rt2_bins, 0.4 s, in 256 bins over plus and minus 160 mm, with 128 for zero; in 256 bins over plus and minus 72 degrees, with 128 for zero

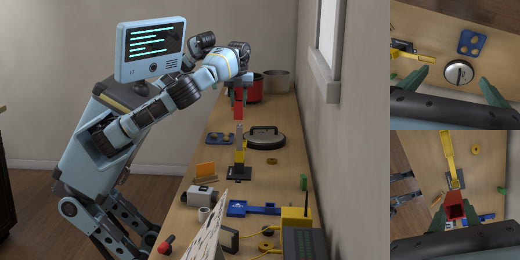R 531 -2 307, 0 0 -100, 100 1 0, 35. L 403 318 309, 21 -1 -98, -1 100 -1, 110. Base. Camera 650 -1683 792, -16 93 -33, 99 16 -3

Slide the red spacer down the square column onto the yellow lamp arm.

0 130 130 118 128 127 127 199 128 128 128 128 128 128 0 128 128 128
